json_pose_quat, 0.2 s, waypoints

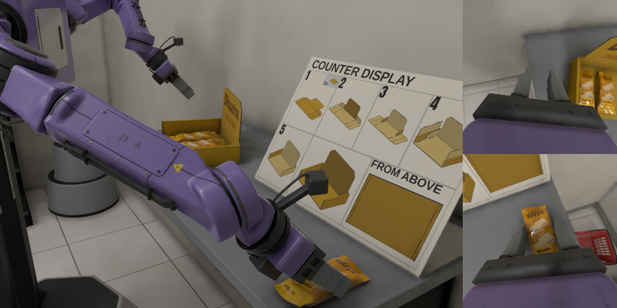R 642 -604 26, 70 22 -68, 30 -95 0, 55. L 452 218 108, 66 6 -75, 9 -100 0, 34. Base. Camera 462 -1072 386, 9 93 -35, 100 -10 0
{"right": {"position": [0.642, -0.604, 0.026], "rotation": [0.061, -0.905, -0.138, -0.398], "gripper": 0.055}, "left": {"position": [0.452, 0.218, 0.108], "rotation": [0.018, -0.934, -0.042, -0.354], "gripper": 0.034}, "base": [0.000, 0.000, 0.000]}

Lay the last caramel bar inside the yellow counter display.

{"right": {"position": [0.634, -0.583, 0.076], "rotation": [0.061, -0.907, -0.138, -0.394], "gripper": 0.048}, "left": {"position": [0.451, 0.218, 0.109], "rotation": [0.018, -0.934, -0.042, -0.355]}}
